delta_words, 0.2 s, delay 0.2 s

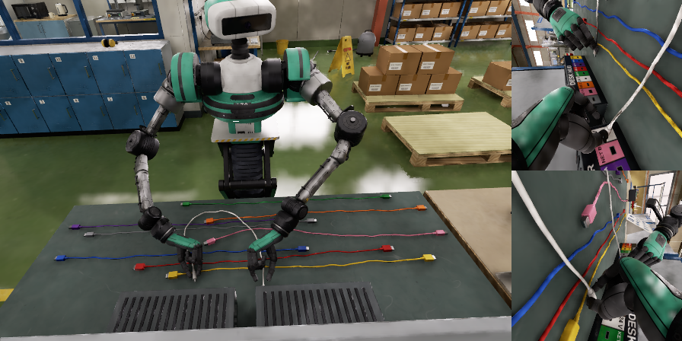R -223 778 527, 18 71 -68, 97 -1 24, 3, tips 15 34 125, 16 59 126, 7 45 64, -10 43 56, -22 42 52. L -6 731 476, 1 70 -71, 100 -1 1, 11, tips 16 -28 124, 15 -65 125, 7 -43 74, -10 -40 66, -21 -39 60. Base. Camera 795, -2 59 81, 100 3 0

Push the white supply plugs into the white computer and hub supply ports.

R down 4 open 5t501497500i499504500m500499502r500499502l500499501 L open 1t500500500i500500500m500500500r500500500l500500500
